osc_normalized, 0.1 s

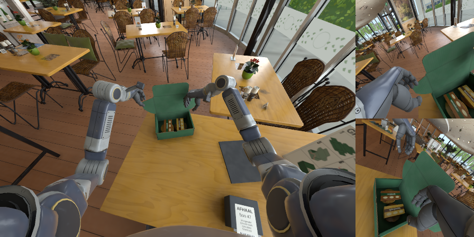R 582 -100 199, -3 15 -99, 61 79 10, 31, tips 15 23 125, 21 69 125, 4 69 125, -12 70 122, -27 73 109. L 586 159 252, 13 -26 -96, -99 -8 -11, 28, tips 15 -25 124, 21 -68 125, 4 -69 125, -13 -69 121, -28 -71 109. Base. Head -3 52. Camera 110 -4 696, 62 -3 -79, -5 -100 0

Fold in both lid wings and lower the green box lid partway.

[0.021, -0.062, 0.057, 0.046, 0.027, -0.199, 0.46, 0.000, -0.027, 0.012, 0.000, 0.010, 0.006, 0.000, 0.005, 0.006, 0.000, 0.000, 0.000, 0.000, 0.000, 0.000, 0.044, -0.008, -0.016, 0.000, 0.000, 0.000, 0.41, 0.000, 0.000, 0.000, 0.000, 0.000, 0.000, 0.000, 0.000, 0.000, 0.000, 0.000, 0.000, 0.000, 0.000, 0.000, 0.000, 0.000, 0.000, 0.000, 0.000]
